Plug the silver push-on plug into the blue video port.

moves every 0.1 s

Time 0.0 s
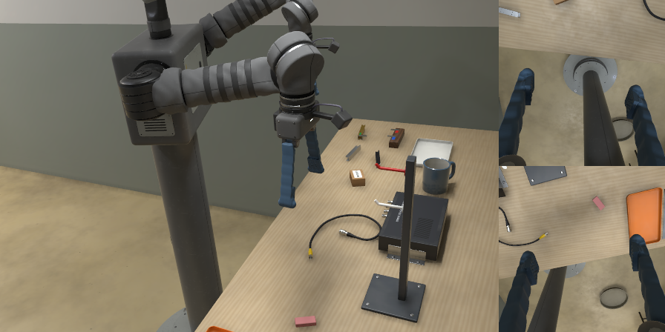C528 R515627461500600500451500413124e517592539 L528633590500600500451500413124e527561673

R500500500500500500460
R495493495496503504460
R486481488490507510460
R475466483480513520500
R466452482471519529500
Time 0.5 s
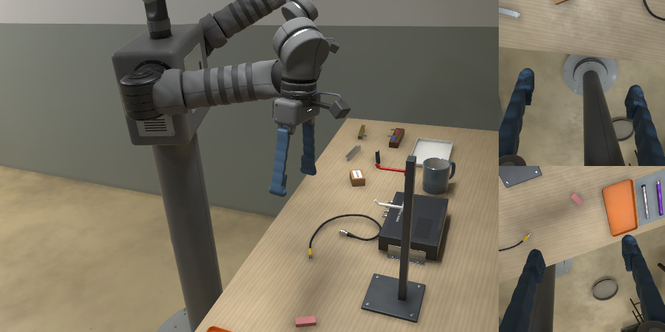C528 R509619457484598486444479420092e517595539 L528633590500600500451500413124e527561673

R462442489464522536460
R461437500461524540460
R465437515459524541500
R469437529458524541500
R475440543459524541500
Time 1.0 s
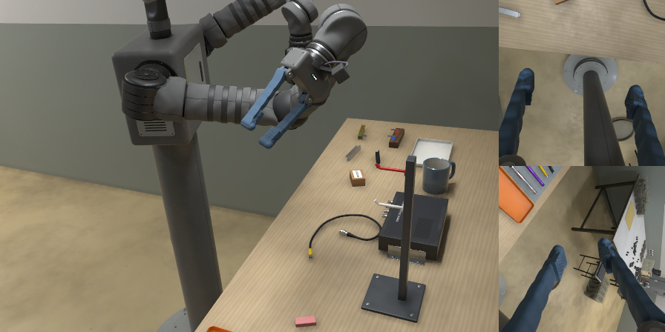C528 R493592461426551455457414473045e515617541 L528633590500600500451500413124e527561673

R480443555459525540500
R487450565460526539500
R493456573461527538500e476557496
R498466580463529535500
R503474584463531533500
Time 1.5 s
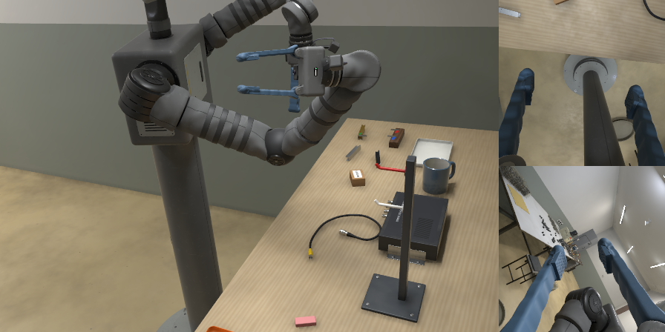C528 R489572491404480481513408536045e506642541 L528633590500600500451500413124e527561673

R508486586463533530500
R512498586462536526500e469540466
R517512582461539520500
R521525576459540514500
R525539565457540507500
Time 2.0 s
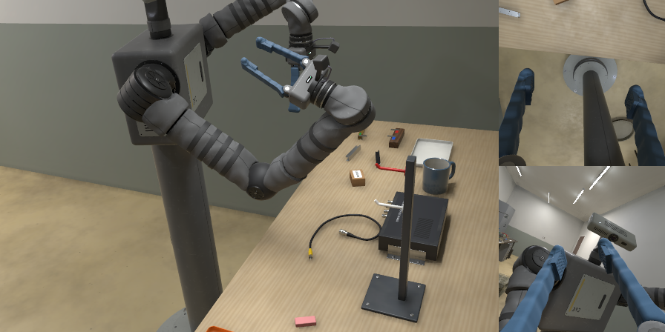C528 R495575527424459550565449556045e493659526 L528633590500600500451500413124e527561673

R528551554454538502500
R532562540452535496500
R535571527450530492500e459466399
R539579514451524490500e461452405
R540585503453519489500e467449424
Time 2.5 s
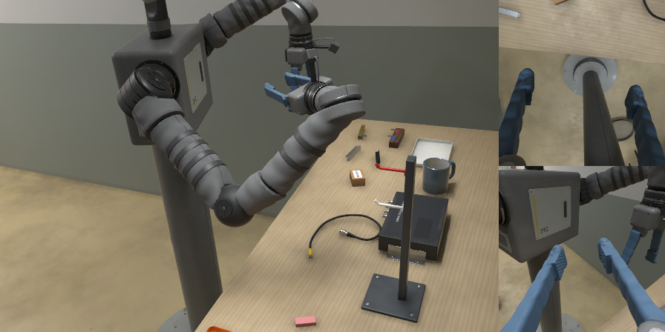C528 R510603542456515589587481546045e478651488 L528633590500600500451500413124e527561674

R540588494457514487500e477454447
R539588488460510486500e486462465
R538588483463506485500e493469477
R537588480465502485500e498476486
R535588476466497483500e502482492
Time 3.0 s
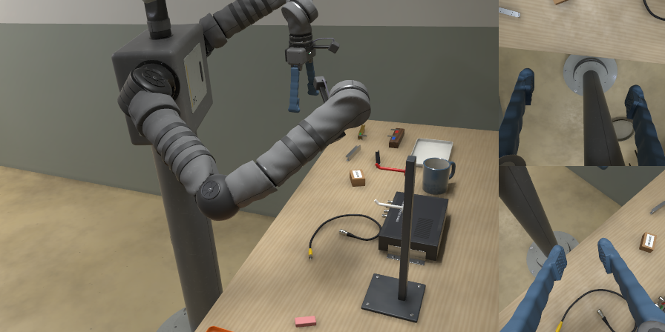C528 R527642537474568568588489546045e472635473 L528633590500600500451500413124e527561673

R534588474466493482500e506488498
R534587470466488481500e508492502
R535585469466484479500
R535577470468480479500
R533565473471478480500
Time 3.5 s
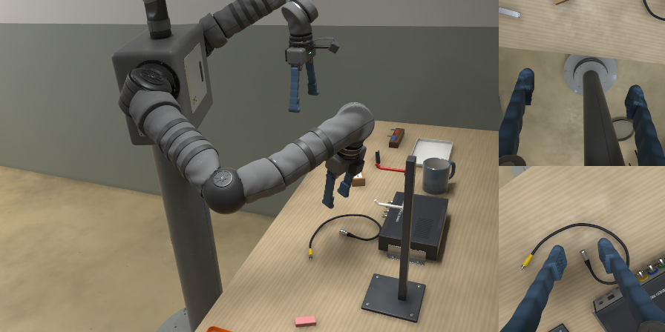C528 R542679525488597523573493568045e475632474 L528633590500600500451500413124e527561673

R528550479476479484500e510494504
R522536486482482487500e508490502
R515521491488488491500e506490500
hold
R503503498
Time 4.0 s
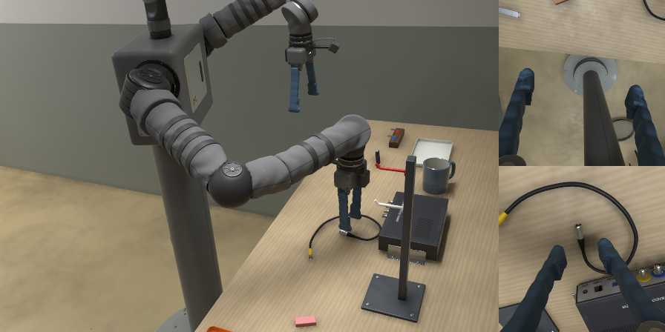C528 R549692520499600500557500582045e479629475 L528633590500600500451500413124e527561673

hold
hold
R500501500500500500483
R500509500
R499519500
R499524500
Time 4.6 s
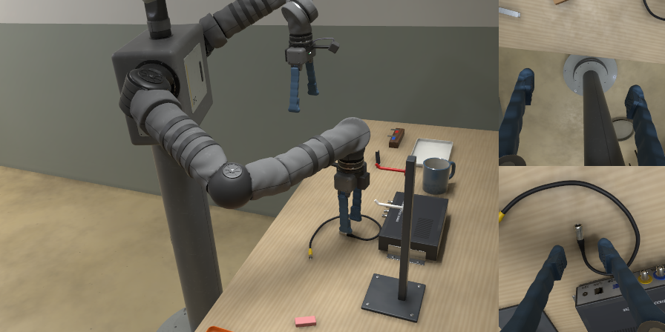C528 R549694519500600500557500582045e478630475 L528633590500600500451500413124e527561673

R499523499
R500518499
R500513500
R500509500
R500505500
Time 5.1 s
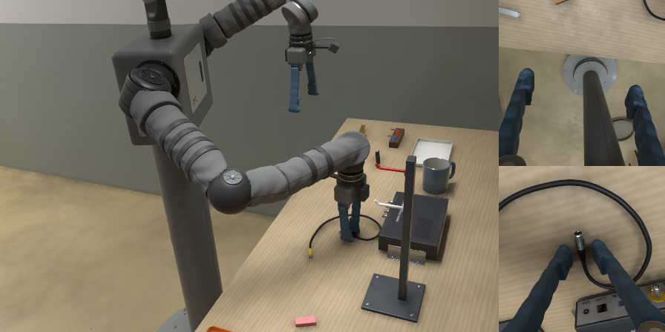C528 R549702519500600500557500582028e478634476 L528633590500600500451500413124e527561673

R500503500
hold
hold
R500502500500500500490
R500503500500500500490
R500503500500500500490
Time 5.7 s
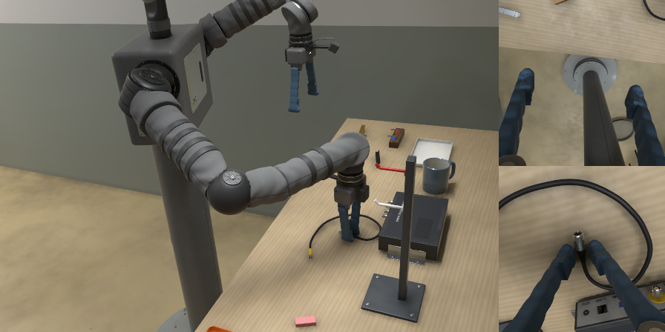C528 R549703519500600500557500582018e477634476 L528633590500600500451500413124e527561673

R500503500500500500480
hold
hold
hold
hold
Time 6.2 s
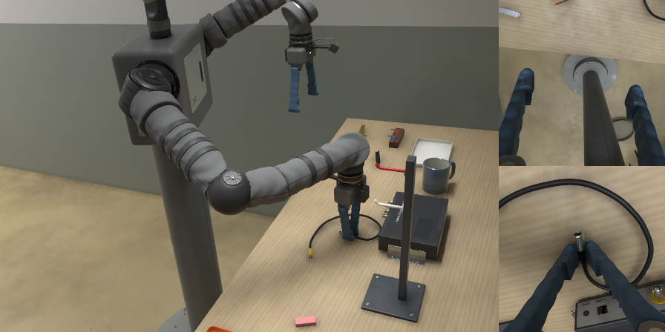C528 R549703519500600500557500582010e477635476 L528633590500600500451500413124e527561673

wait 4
R498500501
R497497501500498500500
R496494503500491500500
R495490504500481500500
R495487506500470499500
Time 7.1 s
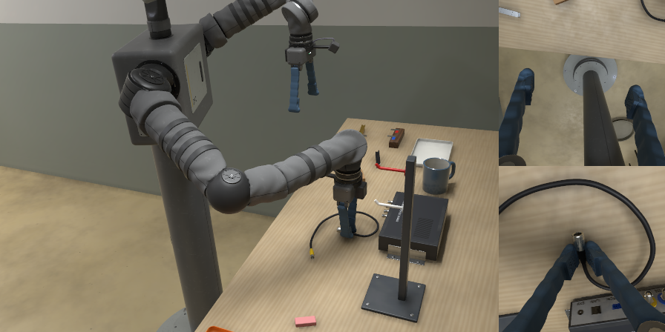C528 R547701520500600500544500590010e477633475 L528633590500600500451500413124e527561673

R495485507500462499500
R495485509500457499500
R497486510500456498500
R498487512500456498500
R500488513501455498500
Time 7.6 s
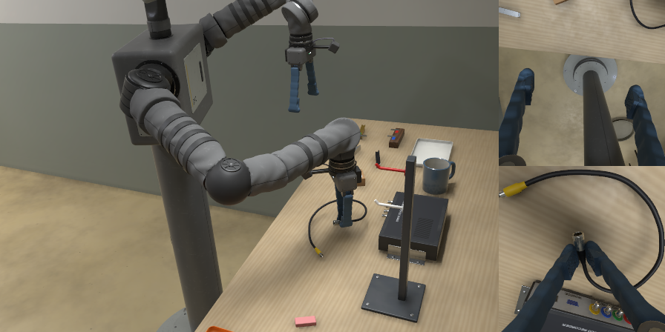C528 R546694525503600501481500598010e478626473 L528633590500600500451500413124e527561673

R502489515501455499500
R505491516501455499500
R506493517501456499500
R507495516501456499500e511493507
R509497516502456499500
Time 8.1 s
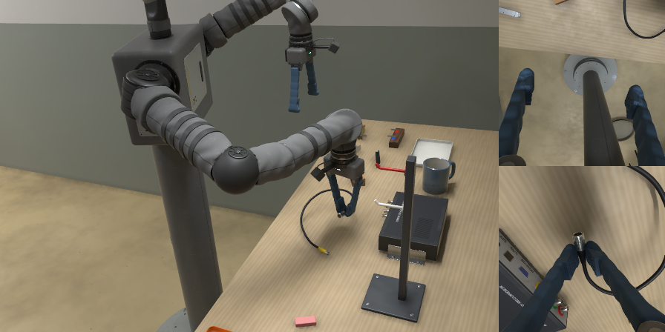C528 R548691532503600504423500564010e482621474 L528633590500600500451500413124e527561673

R510499515502455499500
R511500515502455499500
R511501514502455499500
R513502513502455499500
R513504512502455500500
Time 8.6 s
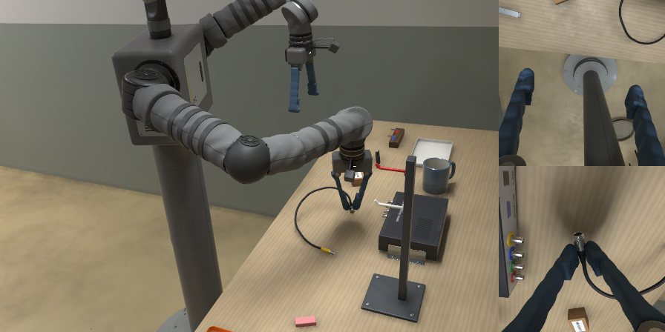C528 R553692538500600508400500500010e488618479 L528633590500600500451500413124e527561673

R514504510502455500500
R514505509502455500500
R515506506502456500500
R515508504501456500500
R514508502501459500500
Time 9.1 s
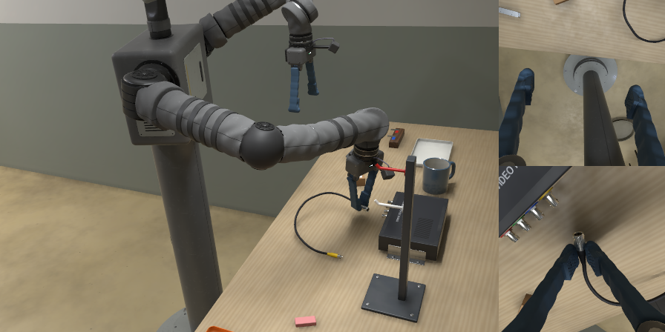C528 R560694541493599509422500437010e496614487 L528633590500600500451500413124e527561673

R512507501501463500500
R510506499500470500500
R508505498500476500500
R505504499500483501500
R503502499500489501500
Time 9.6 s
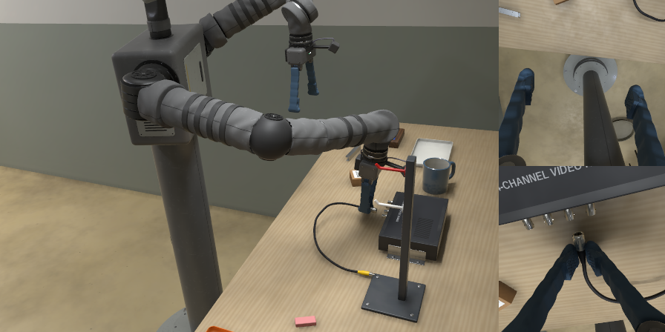C528 R563697541489599506453500412010e501612494 L528633590500600500451500413124e527561673

R502501499500494500500
hold
hold
hold
hold
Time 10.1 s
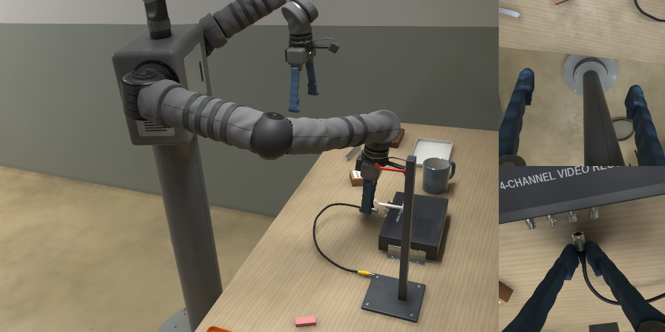C528 R564697541489599506456500410010e502612494 L528633590500600500451500413124e527561673

R503499499
R507498498500499500500
R509498497
R509499497
R507500497
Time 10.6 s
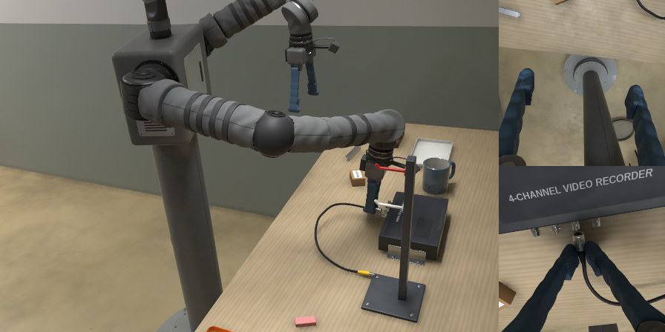C528 R567697540489599506457500410010e503612496 L528633590500600500451500413124e527561673

R506500498
R506500497
R505500498
R504500498
hold
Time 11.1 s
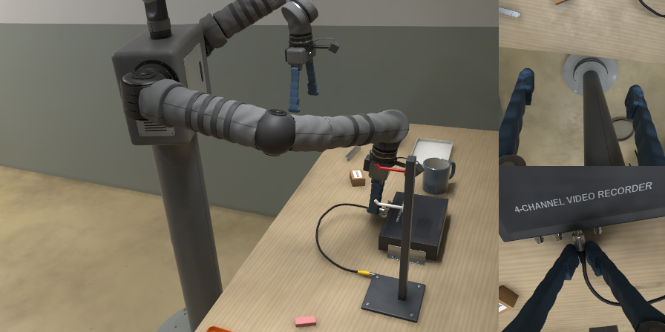C528 R569697539489599506457500410010e504612498 L528633590500600500451500413124e527561673

hold
hold
R503499498
R507499497
R510499495
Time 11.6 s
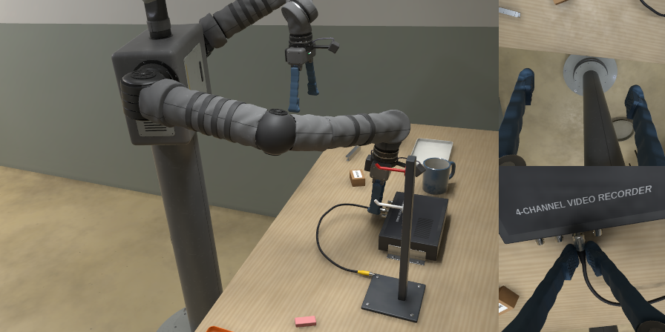C528 R569697538488599506457500410010e504612498 L528633590500600500451500413124e527561673

R512499494
R512499494
R513499494
R510499495
R509499496
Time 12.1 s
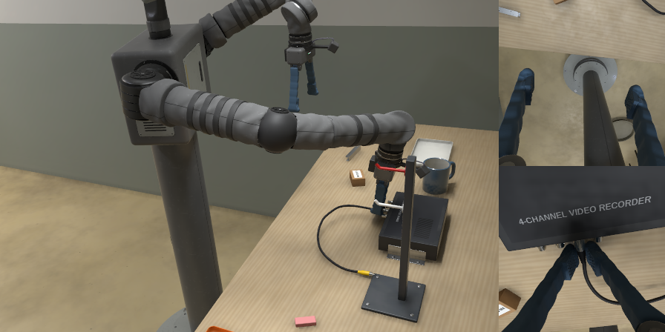C528 R571697538487599506457500410010e506612501 L527633590500600500451500413124e527561673

R506499497
R503499499e498502496
R500499500
R498498501
hold
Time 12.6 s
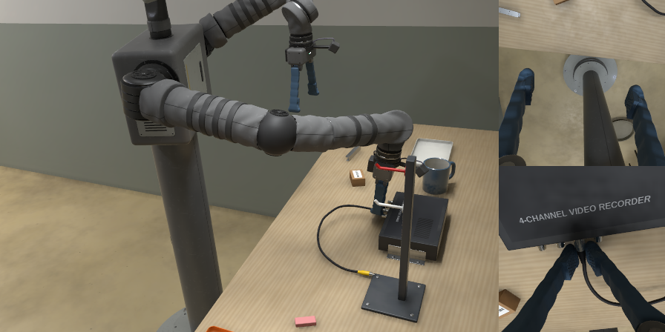C528 R571697538489599506457500410010e505613499 L528633590500600500451500413124e527561673

hold
hold
R500500500500500500500
hold
hold
hold
R500500500500500500517
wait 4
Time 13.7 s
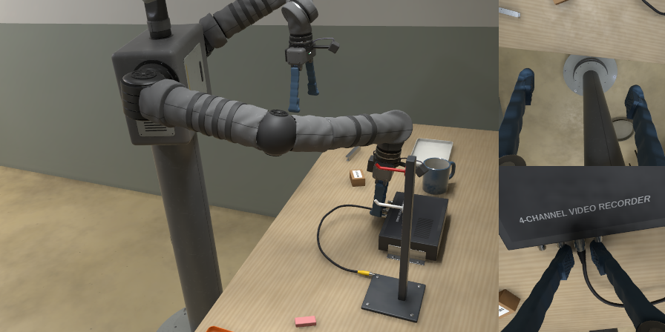C528 R571697538489599505457500410027e505613499 L528633590500600500451500413124e527561673

hold
hold
hold
R496490502
R493478504
R488462506
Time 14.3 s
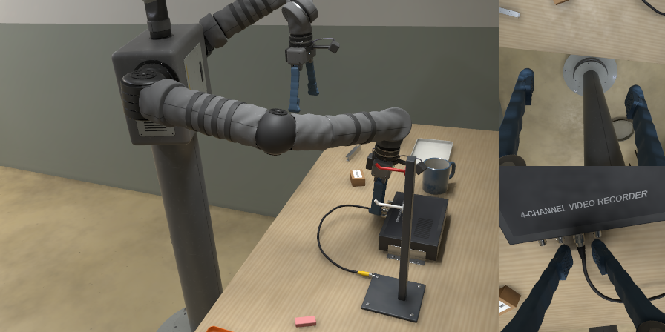C528 R570694538490599505457500410027e504611498 L528633590500600500451500413124e527561673

R484452508500500501500
R480448509
R477450511
R479460509
R483471507
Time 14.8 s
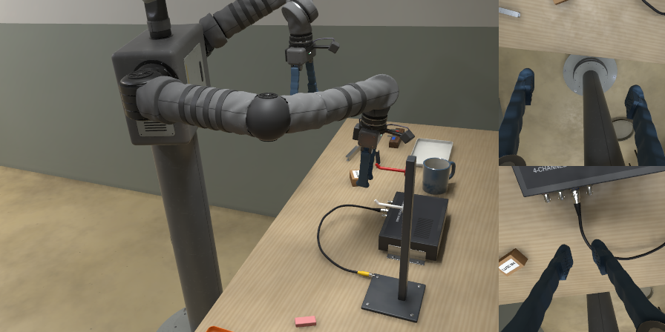C528 R562674542490599505457500410027e501599491 L528633590500600500451500413124e527561673

R490484504
hold
hold
hold
hold
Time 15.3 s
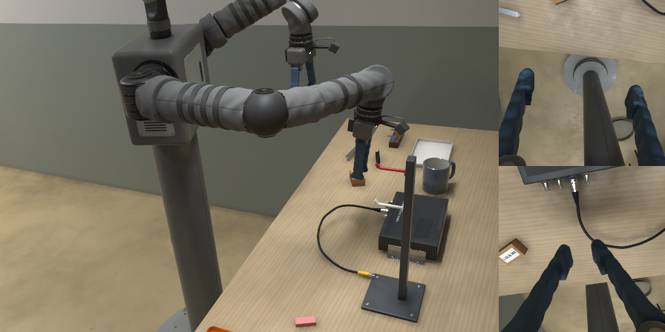C528 R559669543489599505457500410027e500596490 L528633590500600500451500413124e527561673

hold
hold
hold
hold
hold
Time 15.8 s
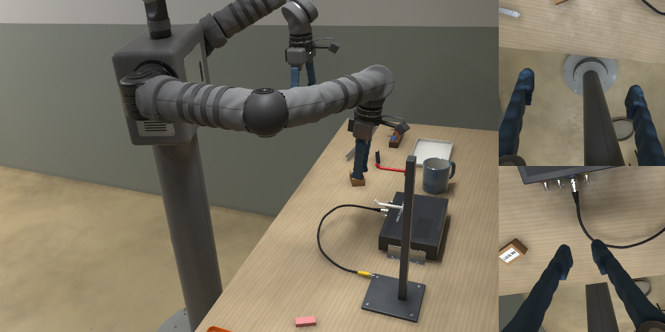C528 R559669543489599505457500410027e500596490 L528633590500600500451500413124e527561673

hold
hold
hold
hold
hold
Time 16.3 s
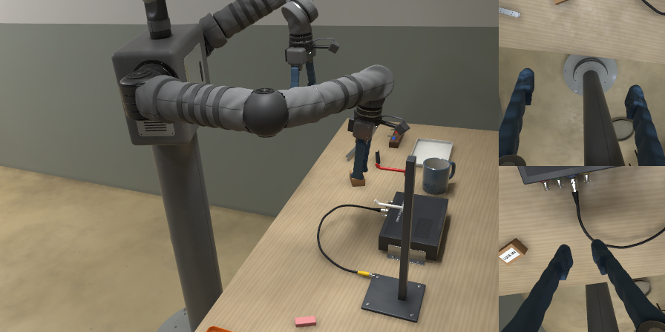C528 R559669543489599505457500410027e500596490 L528633590500600500451500413124e527561673

done
